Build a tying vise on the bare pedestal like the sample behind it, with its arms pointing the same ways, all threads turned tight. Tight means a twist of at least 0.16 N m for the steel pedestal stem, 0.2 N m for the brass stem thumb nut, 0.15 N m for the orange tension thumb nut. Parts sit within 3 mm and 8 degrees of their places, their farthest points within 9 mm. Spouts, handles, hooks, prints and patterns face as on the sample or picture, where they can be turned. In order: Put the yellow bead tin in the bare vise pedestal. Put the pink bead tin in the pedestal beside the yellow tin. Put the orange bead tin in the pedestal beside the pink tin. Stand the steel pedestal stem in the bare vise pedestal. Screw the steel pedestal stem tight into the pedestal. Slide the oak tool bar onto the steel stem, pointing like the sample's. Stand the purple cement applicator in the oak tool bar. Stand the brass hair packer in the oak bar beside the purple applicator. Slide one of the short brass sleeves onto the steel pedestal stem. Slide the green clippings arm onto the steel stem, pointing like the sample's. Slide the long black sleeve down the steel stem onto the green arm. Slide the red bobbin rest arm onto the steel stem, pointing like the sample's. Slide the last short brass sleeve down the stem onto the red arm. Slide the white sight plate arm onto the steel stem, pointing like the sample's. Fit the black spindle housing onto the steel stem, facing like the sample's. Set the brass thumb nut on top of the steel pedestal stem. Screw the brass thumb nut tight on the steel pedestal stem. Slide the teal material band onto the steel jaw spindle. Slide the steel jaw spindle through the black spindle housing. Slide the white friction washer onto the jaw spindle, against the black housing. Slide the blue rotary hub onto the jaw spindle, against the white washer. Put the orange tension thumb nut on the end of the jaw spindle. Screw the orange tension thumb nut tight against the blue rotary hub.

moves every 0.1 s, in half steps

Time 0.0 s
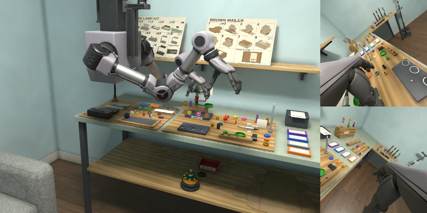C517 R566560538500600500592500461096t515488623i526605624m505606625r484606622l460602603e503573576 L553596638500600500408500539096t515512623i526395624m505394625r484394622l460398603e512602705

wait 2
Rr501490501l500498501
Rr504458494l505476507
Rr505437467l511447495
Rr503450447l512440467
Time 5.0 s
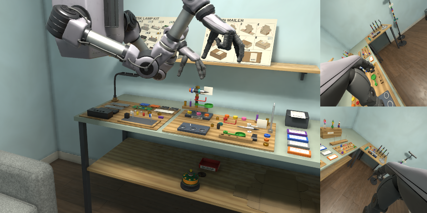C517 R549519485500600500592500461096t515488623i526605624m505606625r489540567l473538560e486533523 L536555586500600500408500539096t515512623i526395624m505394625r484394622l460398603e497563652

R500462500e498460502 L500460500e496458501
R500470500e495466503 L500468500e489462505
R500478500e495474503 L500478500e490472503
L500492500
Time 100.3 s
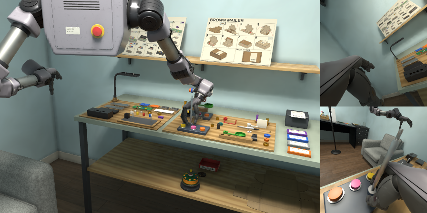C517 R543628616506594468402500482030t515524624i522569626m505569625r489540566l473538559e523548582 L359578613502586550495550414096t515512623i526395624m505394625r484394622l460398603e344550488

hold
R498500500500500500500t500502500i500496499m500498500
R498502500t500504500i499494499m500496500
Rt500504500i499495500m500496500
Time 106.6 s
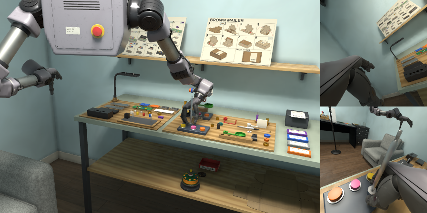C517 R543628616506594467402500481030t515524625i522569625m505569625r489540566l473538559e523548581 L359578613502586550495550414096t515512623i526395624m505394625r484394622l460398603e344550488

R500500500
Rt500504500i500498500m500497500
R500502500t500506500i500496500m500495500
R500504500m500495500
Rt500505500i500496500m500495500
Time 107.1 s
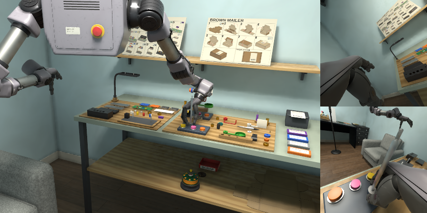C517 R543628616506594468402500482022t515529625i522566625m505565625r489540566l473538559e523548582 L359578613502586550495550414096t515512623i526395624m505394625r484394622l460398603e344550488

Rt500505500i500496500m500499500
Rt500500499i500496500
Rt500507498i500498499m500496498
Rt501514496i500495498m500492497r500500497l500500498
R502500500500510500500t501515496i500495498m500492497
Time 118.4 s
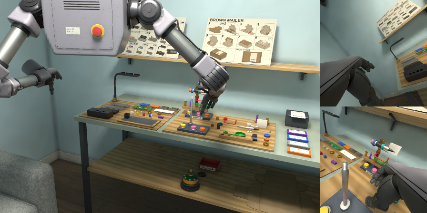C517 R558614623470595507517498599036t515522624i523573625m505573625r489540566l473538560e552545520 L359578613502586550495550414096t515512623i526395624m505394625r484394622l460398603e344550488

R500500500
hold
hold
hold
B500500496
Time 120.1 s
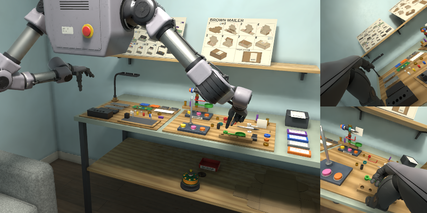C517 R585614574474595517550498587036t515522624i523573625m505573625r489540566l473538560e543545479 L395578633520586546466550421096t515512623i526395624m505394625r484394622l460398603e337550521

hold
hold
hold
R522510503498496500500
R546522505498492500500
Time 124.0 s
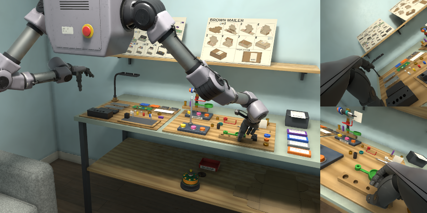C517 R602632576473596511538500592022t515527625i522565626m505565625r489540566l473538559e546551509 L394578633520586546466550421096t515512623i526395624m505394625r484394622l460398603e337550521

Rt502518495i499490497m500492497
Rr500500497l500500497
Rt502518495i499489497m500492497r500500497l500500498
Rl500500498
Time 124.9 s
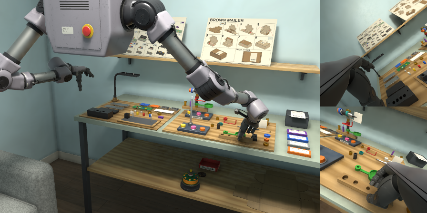C517 R602630576473596511538500592021t515528624i522564626m505564625r488541558l473538553e546551507 L394578633520586546466550421096t515512623i526395624m505394625r484394622l460398603e337550521

R483446479r500501498l500501498
R459438476
R435436489500500500500
R420434509
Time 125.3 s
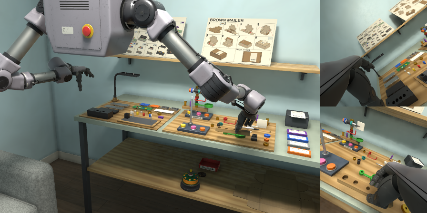C517 R594618572474596511539500592021t515528624i522564626m505564625r488542556l472539551e547546488 L394578633520586546466550421096t515512623i526395624m505394625r484394622l460398603e337550521

R416432522
R418434533
R422438539
R423438545
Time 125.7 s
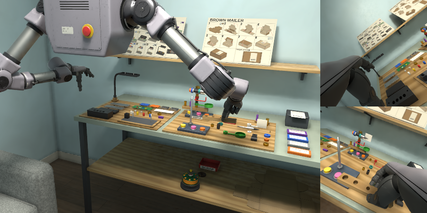C517 R577605578474596511538500592021t515528624i522564626m505564625r488542556l472539551e546542478 L394578633520586546466550421096t515512623i526395624m505394625r484394622l460398603e337550521

R422440549
R424442554
R429446556
R430446563
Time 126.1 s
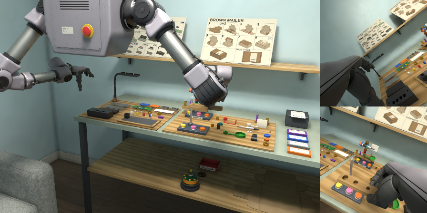C517 R561593589474596511539500592021t515528624i522564626m505564625r488542556l472539551e539550483 L394578633519586546466550421096t515512623i526395624m505394625r484394622l460398603e337550521

R432450567500498500500
R437456574
R446464583
R462478581
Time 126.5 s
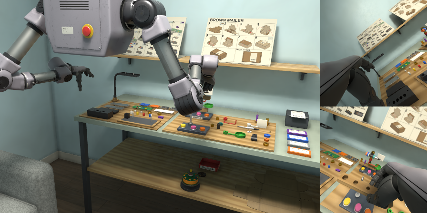C517 R548583604474596511538500592021t515528624i522564626m505564625r488542556l472539551e523566505 L394578633519586547466550421096t515512623i526395624m505394625r484394622l460398603e337550521

R480494572
R495506548
R501506520
R501502504
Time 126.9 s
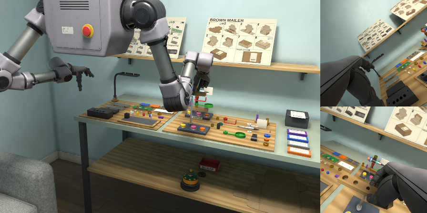C517 R546583615474596511538500593021t515528624i522564626m505564625r488542556l472539551e515569521 L394578633519586546466550421096t515512623i526395624m505394625r484394622l460398603e337550521

hold
hold
hold
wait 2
R500508500502500502500
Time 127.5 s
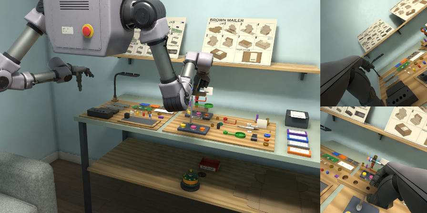C517 R546583615474596511538500593021t515528624i522564626m505564625r488542556l472539551e515569520 L394578633520586546466550421096t515512623i526395624m505394625r484394622l460398603e337550521

R500514498501502504500
R500520498
R500522500
R500522500
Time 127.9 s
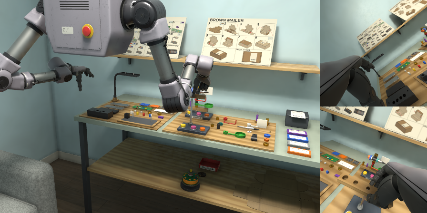C517 R546587615472595512539500592021t515528624i522564626m505564625r488542556l472539551e515569519 L394578633519586546466550421096t515512623i526395624m505394625r484394622l460398603e337550521

R500524500
R500536500
R500548500
R500560500
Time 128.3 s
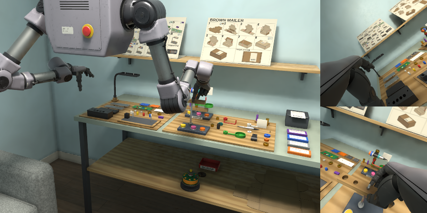C517 R546596615472595512539500592021t515528624i522564626m505564625r488542556l472539551e513570518 L394578633519586546466550421096t515512623i526395624m505394625r484394622l460398603e337550521

R500566500
R500568500
R500570500
R500570500
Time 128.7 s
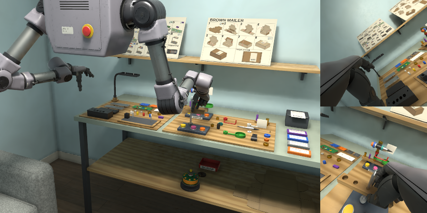C517 R546610615472595512539500592021t515528624i522564626m505564625r488542556l472539551e510571517 L394578633519586546466550421096t515512623i526395624m505394625r484394622l460398603e337550521

R500566500
R500556500500500500500
R500544500
R500532500
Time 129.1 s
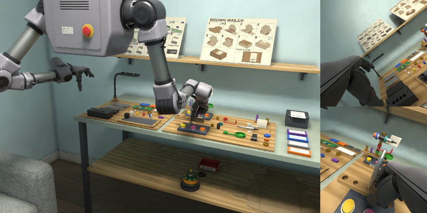C517 R546621615471595512538500592021t515528624i522564626m505564625r488542556l472539551e508571518 L394578633520586546466550421096t515512623i526395624m505394625r484394622l460398603e337550521

R498522500
R500512500
hold
Rt504518495r500501500l500501500
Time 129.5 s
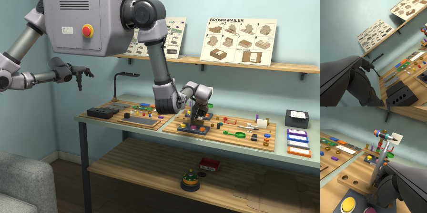C517 R546623615472595512538500592021t515528624i522564626m505564625r488542556l472539551e507571518 L394578633520586546466550421096t515512623i526395624m505394625r484394622l460398603e337550521

hold
hold
hold
hold
Rt501509498i500495499m500496499
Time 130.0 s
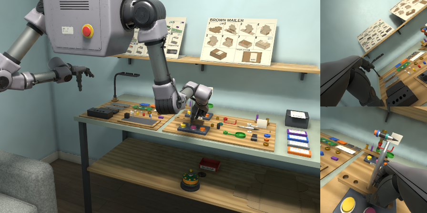C517 R546623615472595512539500592021t516528625i522564626m505564625r488543556l472540551e507571518 L394578633520586546466550421096t515512623i526395624m505394625r484394622l460398603e337550521

Rt499500500i500499500m500499500
Rt500499500i500501500m500501500
hold
Rt501500500i500501500m500501500
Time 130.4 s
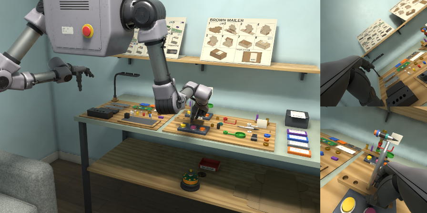C517 R546623615472595512539500592025t515526625i522566626m505565625r488543556l472540551e507571518 L394578633520586546466550421096t515512623i526395624m505394625r484394622l460398603e337550521

Rt501499500i500501500m500501500
Rt500496500i500505500m500505500
Rt500494499i501507499m500507499r500498505l500499504
Rt499496500m500505500r500497506l501497505
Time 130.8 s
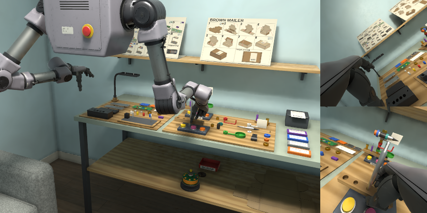C517 R546623615472595512539500592034t516521624i523571626m505571625r488541558l472539553e507571518 L394578633520586546466550421096t515512623i526395624m505394625r484394622l460398603e337550521

R500502500t500499500r500498508l501498506
Rl500499504
Rt500501500r500500504l500500503
Ri500499500l500500502
hold
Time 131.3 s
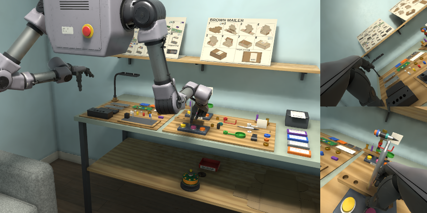C517 R546624615472595512539500592036t515521625i523572625m505572625r489540566l473538559e507571519 L394578633520586546466550421096t515512623i526395624m505394625r484394622l460398603e337550521

hold
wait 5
R500484500t500504500i500497500m500496500
R502468498t500506500i500496500m500495500
R511456494499500496500i500496500m500495500
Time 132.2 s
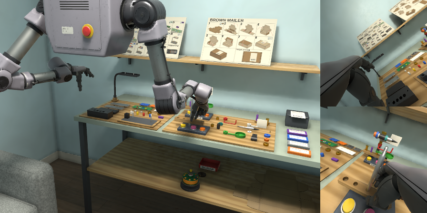C517 R546620615472595512539500592029t515525625i523570625m505569625r489540566l473538559e508571518 L394578633520586546466550421096t515512623i526395624m505394625r484394622l460398603e337550521

R523456483495500491500t500503499i500499500m500499499
R545466468494500485500t500508498i500496499m500496498r500500499l500500499
R567482455492500483500t499500500i500501500m500499500r500500501l500500501
R581492445491500480500t500504499i500498500m500497500r500500499l500500499
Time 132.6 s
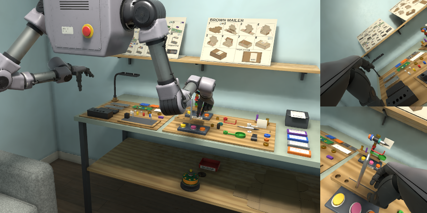C517 R555614608481598508539500592020t515531623i522566625m505565624r489540566l473538559e513570513 L394578633520586546466550421096t515512623i526395624m505394625r484394622l460398603e337550521

R585494442491500480500t501509498i500495499m500496499r500500497l500500498
R587498440491500478500t500497501i500499501m500501501r500500501l500500501
R589498440491500478500i500501501m500503501r500500502l500500501
R587500442493500481500r500500502
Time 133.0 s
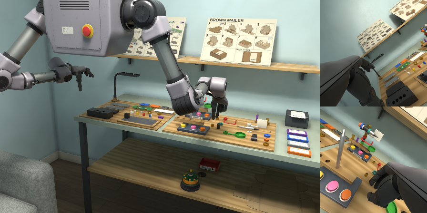C517 R574613596496600502539500592020t515530624i522566626m505565625r489540566l473538559e525565504 L394578633520586546466550421096t515512623i526395624m505394625r484394622l460398603e337550521

R587502440493500481500
R587504440493500481500
R587504440491500480500
R587504442491502478500
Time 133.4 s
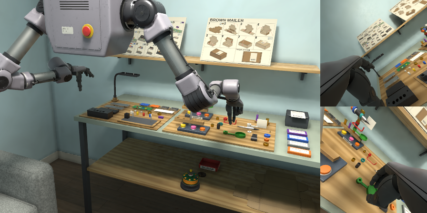C517 R593613583509599496538500592024t515527625i522566626m505566625r489540566l473538559e535558496 L394578633520586546466550421096t515512623i526395624m505394625r484394622l460398603e337550521

R585506442491502478500
R585508442491500478500
R585506442491500478500
R569504453493500481500
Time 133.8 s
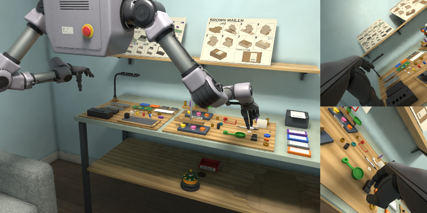C517 R612615571524597489539500592024t515527625i522566626m505566625r489540566l473538559e540553492 L394578633520586546466550421096t515512623i526395624m505394625r484394622l460398603e337550521

R550504465494500483500
R527504480495500489500
hold
hold
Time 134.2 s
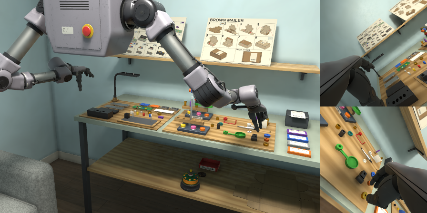C517 R619615566531594487539500592024t515527625i522566626m505566625r489540566l473538559e542552491 L394578633520586546466550421096t515512623i526395624m505394625r484394622l460398603e337550521

R500500502
B501499501
B505495510
B513487525
